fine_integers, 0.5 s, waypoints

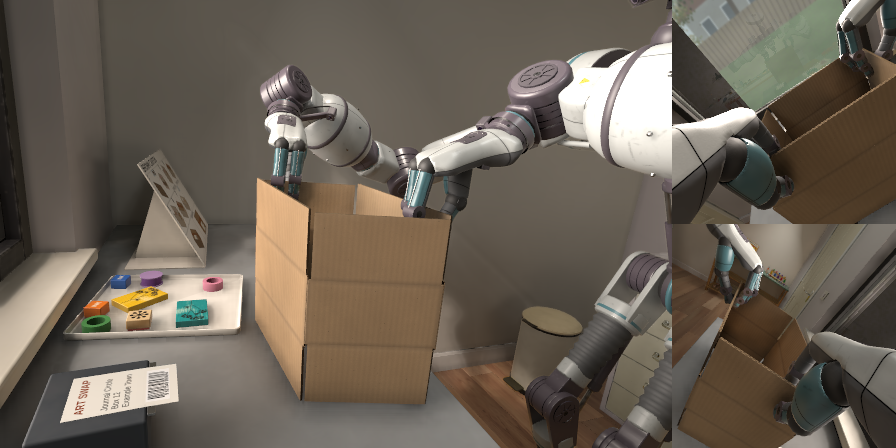R 832 -133 1030, 5 17 -98, 25 95 18, 0, tips 21 45 153, 29 63 154, 5 63 154. L 687 109 1028, 18 1 -98, -98 -7 -18, 0, tips 21 -48 152, 29 -66 154, 6 -65 155. Base. Camera 997 587 1177, -33 -91 -25, -94 32 7
83191,-13310,103047,4052,30710,2704,0,2115,4475,15259,2880,6312,15379,515,6301,15413,68664,10934,102783,-22032,20499,-1912,0,2125,-4767,15235,2896,-6621,15363,550,-6539,15452,0,0,0

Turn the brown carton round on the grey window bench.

74056,-10048,103553,-2452,31282,2756,0,2362,6546,14544,2880,5138,14822,635,5531,15044,70433,5937,103367,-15769,26022,-2415,0,2365,-6905,14379,2884,-5367,14822,593,-5656,15011,-3,-13,3
